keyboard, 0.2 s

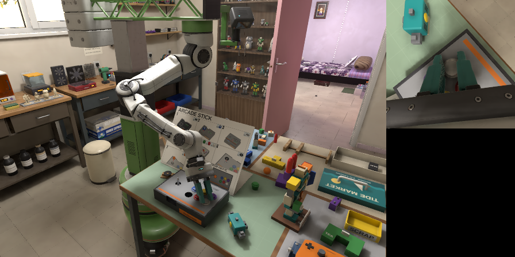R 42 611 676, 25 77 -58, -92 0 -39, 23. Base. Camera 686, 0 43 90, 100 1 0

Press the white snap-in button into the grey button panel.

> z15
